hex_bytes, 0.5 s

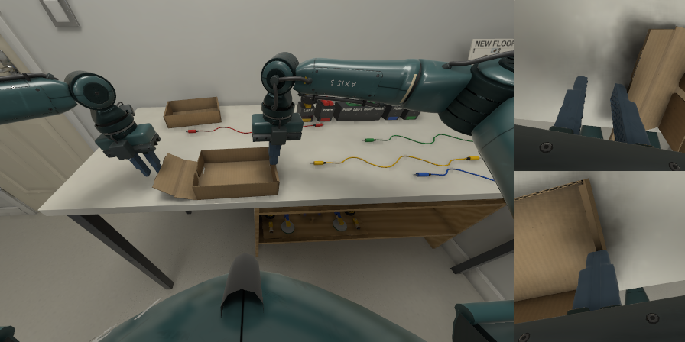R 44 310 368, 0 100 1, 100 0 7, 0. L -276 328 345, 14 99 2, 99 -14 7, 26. Base. Camera 1225, 0 69 72, 100 0 0

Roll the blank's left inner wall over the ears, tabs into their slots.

800800800800800800FF67FFB1460D7B27F17FA8C6800800800
